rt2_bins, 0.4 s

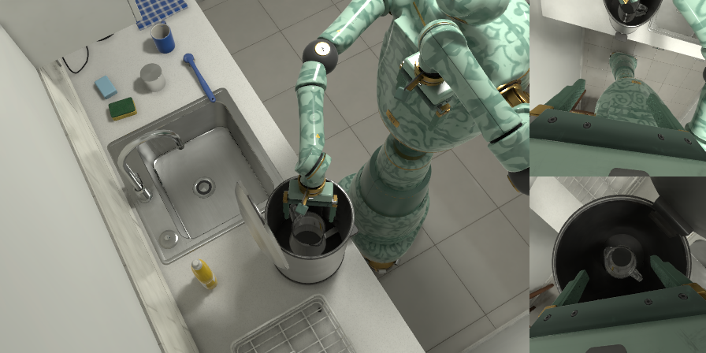R 520 144 361, 18 24 -95, 82 -57 1, 110. L 250 140 699, 0 0 -100, 0 -100 0, 110. Camera 776 520 1678, -14 -37 -92, -87 48 -6

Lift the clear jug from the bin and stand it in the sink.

0 128 129 100 128 128 128 0 128 128 100 128 128 128 0
